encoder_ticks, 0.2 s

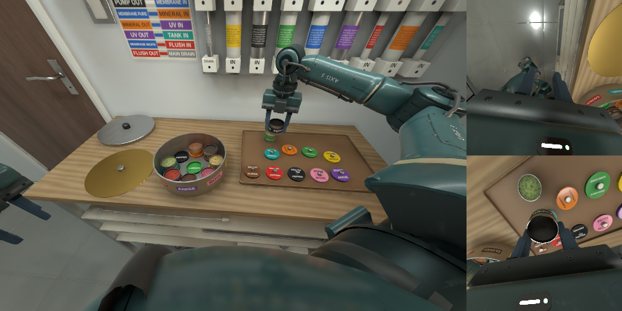R joints 87 67 -77 97 -90 101 -105, 454 -375 941, 0 -1 -100, -70 -71 1, 50. L joints 130 60 -125 120 -73 82 -82, 383 265 949, -1 0 -100, 71 -70 0, 36. Torso joints 321. Base. Head -26 44. Camera 103 -36 1252, 64 -31 -70, -44 -90 0
3040,2807,1173,3155,1024,3197,856,50,3528,2731,623,3409,1220,2976,1110,36,321,0,0,2048,1751,2551

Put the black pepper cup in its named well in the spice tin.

3056,2721,1151,3147,1028,3191,878,41,3527,2732,623,3409,1220,2976,1109,36,321,0,0,2048,1751,2551
